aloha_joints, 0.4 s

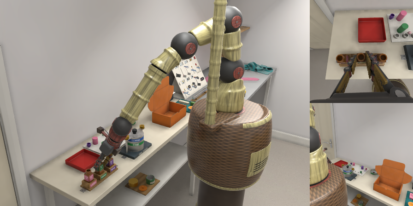R joints -74 9 94 41 -57 30 -76, 310 547 82, 48 15 -86, 31 -95 1, 29. Torso joints 375. Base. Camera -751 1131 913, 69 -60 -40, -65 -76 1
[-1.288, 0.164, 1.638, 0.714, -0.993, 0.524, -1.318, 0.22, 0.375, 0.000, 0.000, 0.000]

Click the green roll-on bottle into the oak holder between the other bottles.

[-1.290, 0.220, 1.660, 0.658, -1.042, 0.510, -1.265, 0.01, 0.374, 0.000, 0.000, 0.000]
